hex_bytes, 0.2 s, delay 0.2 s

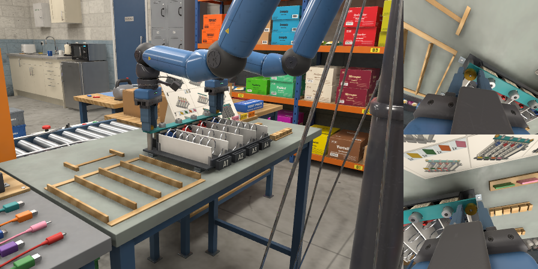R 61 270 1342, 1 100 0, 64 -1 77, 34. L -167 269 1064, 0 100 0, 34 0 94, 34. Base. Camera 1219, 0 27 96, 100 -1 0

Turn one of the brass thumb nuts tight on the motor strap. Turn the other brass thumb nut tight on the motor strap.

7FE8048018008073B0A438018017FA7F68012FEA43800800800
